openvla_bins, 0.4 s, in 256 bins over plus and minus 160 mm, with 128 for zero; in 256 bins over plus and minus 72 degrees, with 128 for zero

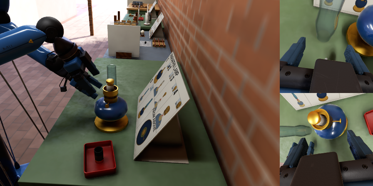R -173 -45 728, 42 64 65, 3 70 -71, 94. L -208 -13 954, 79 54 28, -3 50 -87, 93. Base. Camera 1350, 4 -86 -50

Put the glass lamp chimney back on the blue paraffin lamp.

94 157 125 115 113 83 255 129 128 132 128 127 126 254 128 128 128
